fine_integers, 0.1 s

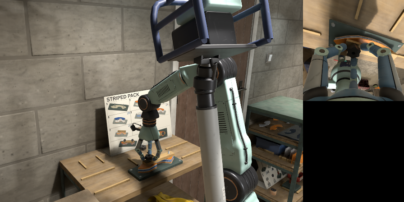R 367 -12 926, -1 -1 -100, -37 -93 1, 39, tips 0 -28 146, 24 14 147, -24 14 146. Base. Camera -340 767 1480, 64 -72 -27, -74 -67 2
36715,-1158,92563,30759,-5968,-137,3942,0,-2765,14626,2388,1403,14662,-2375,1440,14611,0,0,0

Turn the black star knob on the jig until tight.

36721,-1152,92463,31331,2065,-82,4093,0,-2875,14703,2488,1403,14662,-2395,1459,14606,4,-2,0
